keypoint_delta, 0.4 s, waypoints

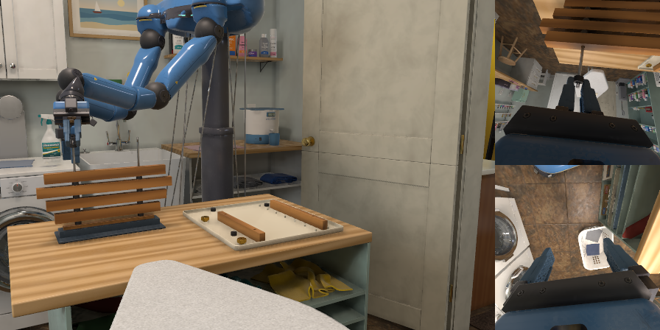R -663 243 1672, 0 100 0, 62 0 -79, 94. L -482 129 1235, 22 74 -63, 95 0 32, 16. Base. Camera 1245, 0 16 99, 100 0 0

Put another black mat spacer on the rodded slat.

R500500500 L500561500485500495514500505 B500500500
